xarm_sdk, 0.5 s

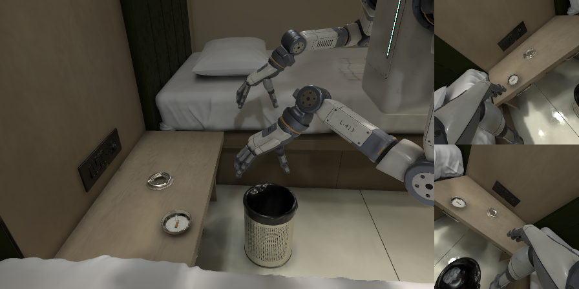R 343 -289 702, 0 0 -100, 100 0 0, 96, tips 15 -12 123, 21 106 124, 4 106 125, -13 107 122, -28 104 102. L 325 10 650, 0 0 -100, -100 0 0, 96, tips 15 12 123, 21 -106 124, 4 -106 125, -13 -107 122, -28 -104 102. Camera 332 640 1091, 14 -85 -50, -99 -13 -6
right.set_servo_cartesian([342.6, -288.9, 702.2, 180.0, 0.0, 90.1])
right.set_gripper_position(850)
right.move_thumb(14.9, -12.0, 123.1)
right.move_index(21.1, 105.6, 124.3)
right.move_middle(3.9, 106.3, 125.3)
right.move_ring(-12.6, 106.7, 121.6)
right.move_little(-28.2, 104.3, 102.2)
left.set_servo_cartesian([324.5, 9.9, 649.6, 180.0, 0.0, -90.0])
left.set_gripper_position(850)
left.move_thumb(15.0, 12.0, 123.1)
left.move_index(21.1, -105.7, 124.2)
left.move_middle(4.0, -106.2, 125.3)
left.move_ring(-12.6, -106.9, 121.5)
left.move_little(-28.2, -104.4, 102.2)

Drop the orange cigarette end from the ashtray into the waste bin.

right.set_gripper_position(655)
right.move_index(15.6, 105.6, 124.2)
right.move_middle(6.0, 45.4, 87.4)
right.move_ring(-10.5, 41.0, 89.0)
right.move_little(-22.1, 49.7, 98.6)
